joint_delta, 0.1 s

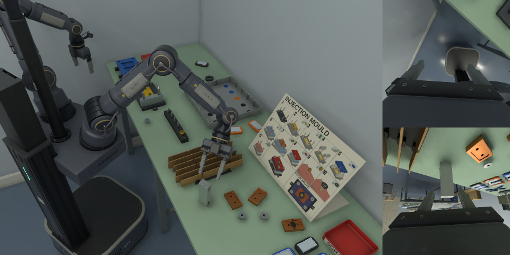R joints 29 38 -43 82 -32 68 -57, 157 -657 124, -72 -16 -68, 22 -97 0, 60. L joints 11 5 10 124 -26 54 14, 330 259 160, 0 0 -100, 0 -100 0, 110. Torso joints 504. Base. Camera -502 -1066 1058, 59 44 -67, 60 -80 0

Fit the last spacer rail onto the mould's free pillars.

R448463482595419413505500 L500500500500500500500500 B500500500
